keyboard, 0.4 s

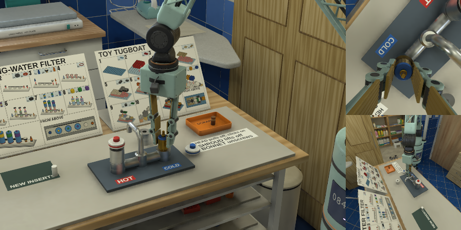R -23 786 1422, 0 100 0, -89 0 46, 33. Camera 886, 0 44 90, 100 -1 0

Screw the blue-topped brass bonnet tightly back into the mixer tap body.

> e35 x33
